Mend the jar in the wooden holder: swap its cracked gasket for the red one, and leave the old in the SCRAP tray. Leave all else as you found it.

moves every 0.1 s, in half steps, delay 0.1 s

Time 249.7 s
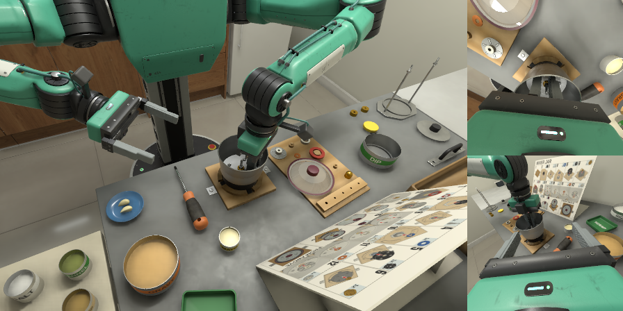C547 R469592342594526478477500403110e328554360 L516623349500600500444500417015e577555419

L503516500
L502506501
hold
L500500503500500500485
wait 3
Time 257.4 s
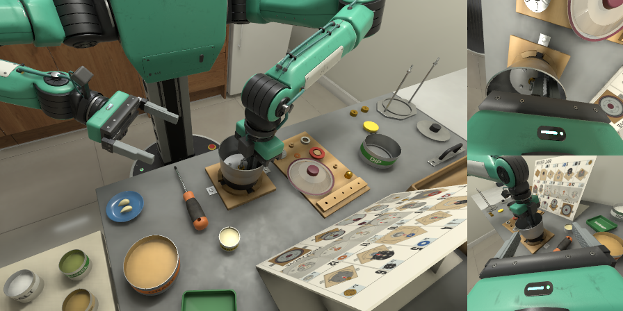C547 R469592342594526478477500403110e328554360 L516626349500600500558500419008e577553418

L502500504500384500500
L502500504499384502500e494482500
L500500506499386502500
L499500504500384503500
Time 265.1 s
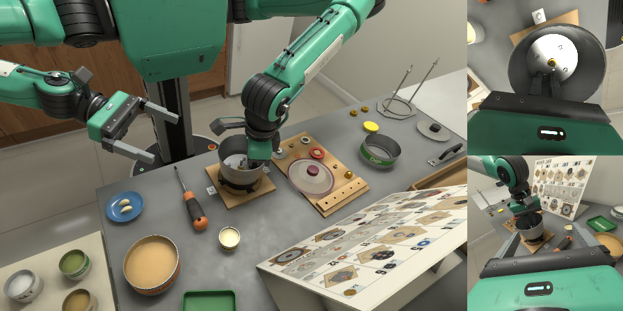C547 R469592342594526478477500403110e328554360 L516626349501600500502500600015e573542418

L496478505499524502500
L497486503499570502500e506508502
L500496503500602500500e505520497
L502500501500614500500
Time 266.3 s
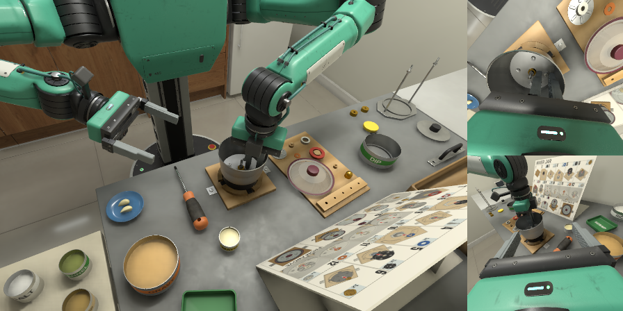C547 R469592342594526478477500403110e328555360 L516623349500600500590500457015e577551419

L500498503500616500500
L500500503500614500500e501512498
L500500503500614500500
L500498503500614500500
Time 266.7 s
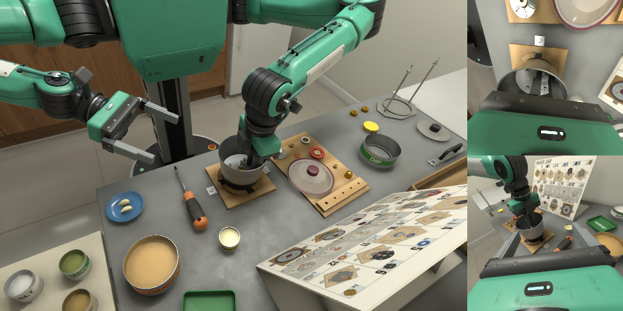C547 R469592342594526478477500403110e328555360 L516623349500600501529501404015e577554419

L500498503499614502500e503512500
L500498503499614502500
L502504501498590499500
L504516501498546499500
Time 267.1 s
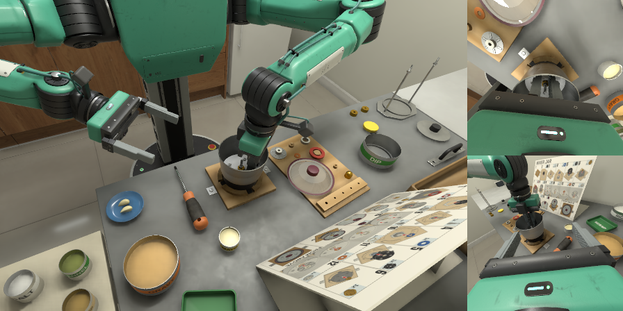C547 R469592342594526478477500403110e328555360 L515623349500600500457500410015e578557419

L504518501500512500500
L503510503
hold
L500498503500498500485
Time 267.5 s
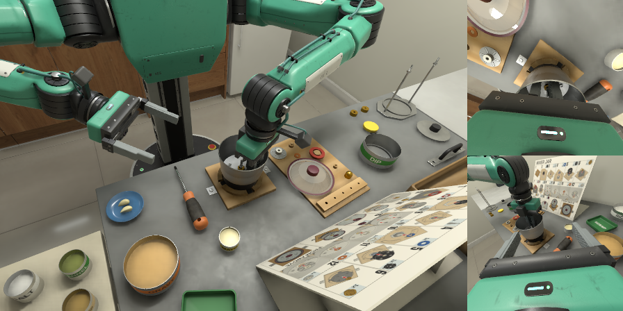C547 R469592342594526478477500403110e328555360 L516626349500600500440500420015e578560418

hold
L500498503500500500500
hold
L503498503500492500500
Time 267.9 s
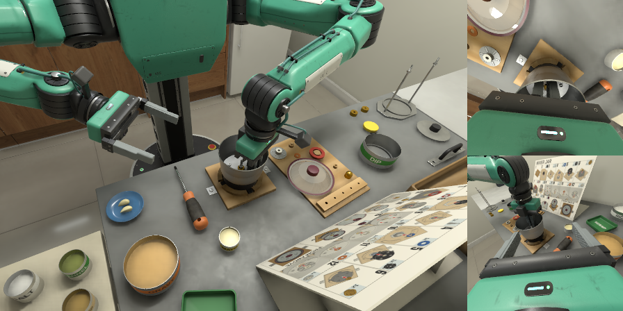C547 R469592342594526478477500403110e328555360 L516626349500600501440500420008e578560418

L502498501500454500500e497494497
L502498501500412500500
L502498501498390499500e497486500
L502498504498386499500
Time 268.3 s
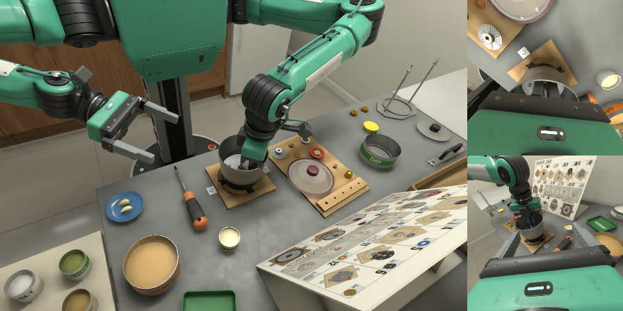C547 R469592342594526478477500403110e328554360 L516626349500600501479500402008e578559418

L502498504500386500500
L502498504500384500500e496486499
L502498504500384500500
L502498504500386500500
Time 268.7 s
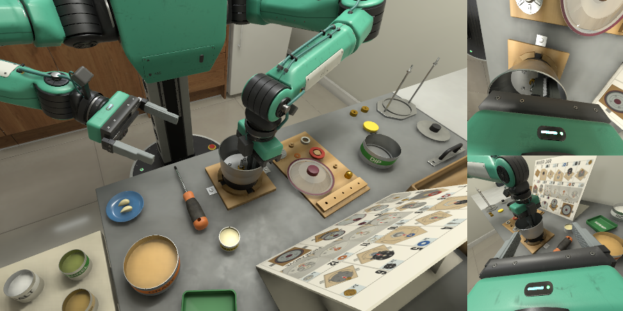C547 R469592342594526478477500403110e328554360 L516626349500600500559500419008e577556418

L502498504500386500500e496488499
L502500504500384500500
L502498504500384500500e493486496
L500498506500386503500
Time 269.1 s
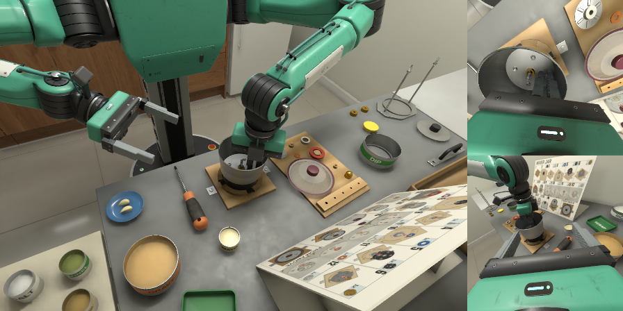C547 R469592342594526478477500403110e328554360 L516626349501600500599499489008e577553418

L499500504500384503500e496482502
L499500504500384503500
L497500503499384502500
L497500503497384503500e494484500
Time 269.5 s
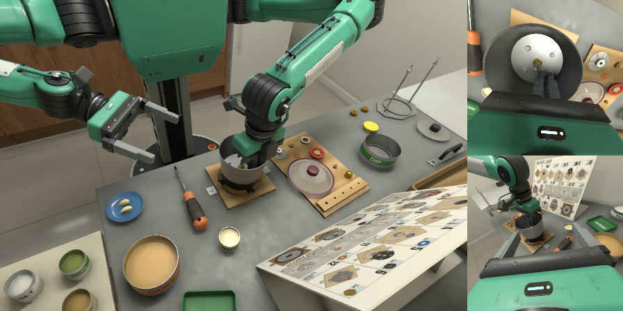C547 R469592342594526478477500403110e328555360 L516625349501600501575499566008e575549418

L499500504497384503500
L499498504499392502500
L499498504500432500500
hold
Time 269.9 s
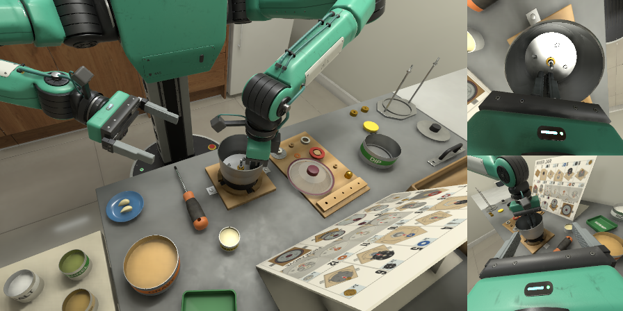C547 R469592342594526478477500403110e328555360 L516626349500600500506500600008e574545419

L499498502500496500500
hold
hold
L499498504500502500510
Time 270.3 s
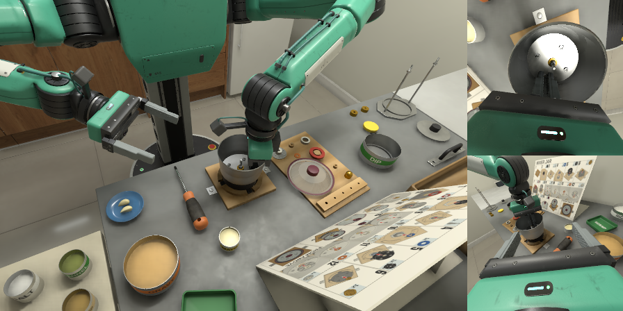C547 R469592342594526478477500403110e328555360 L516626349500600500501500600008e574545418

L499498504500500500507
hold
hold
L502496501
L500488503
